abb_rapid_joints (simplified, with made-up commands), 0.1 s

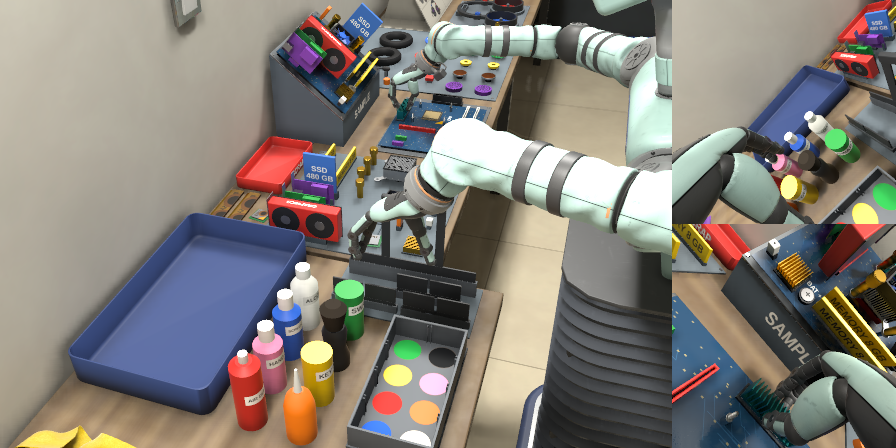R joints 53 71 -34 82 84 -65 36, 635 -414 31, 2 -1 -100, 100 5 2, 9, tips 13 27 104, 18 49 105, 4 49 105. L joints 70 128 -47 123 -91 67 -173, 423 408 234, -6 0 -100, -100 -1 6, 81, tips 13 10 103, 18 -89 104, 3 -90 105. Torso joints 159. Base. Camera 215 1151 841, 30 -76 -58, -94 -34 -4
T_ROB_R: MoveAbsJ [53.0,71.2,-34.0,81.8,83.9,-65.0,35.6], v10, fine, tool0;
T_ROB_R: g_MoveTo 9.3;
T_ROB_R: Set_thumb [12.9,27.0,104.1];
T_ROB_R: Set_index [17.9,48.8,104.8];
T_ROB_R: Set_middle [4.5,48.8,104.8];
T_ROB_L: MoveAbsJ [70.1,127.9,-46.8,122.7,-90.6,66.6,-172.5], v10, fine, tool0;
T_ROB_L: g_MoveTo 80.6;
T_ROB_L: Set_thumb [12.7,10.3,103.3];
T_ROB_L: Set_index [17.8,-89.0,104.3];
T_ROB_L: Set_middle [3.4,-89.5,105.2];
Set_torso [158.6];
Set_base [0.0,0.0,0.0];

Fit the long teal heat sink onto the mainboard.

T_ROB_R: MoveAbsJ [52.5,70.2,-34.3,80.8,83.1,-64.0,34.8], v60, fine, tool0;
T_ROB_R: g_MoveTo 0.0;
T_ROB_R: Set_thumb [17.6,65.7,82.2];
T_ROB_R: Set_index [16.1,23.8,91.8];
T_ROB_R: Set_middle [4.0,33.9,98.0];
T_ROB_L: MoveAbsJ [69.9,127.4,-46.2,122.4,-91.1,67.2,-172.3], v30, fine, tool0;
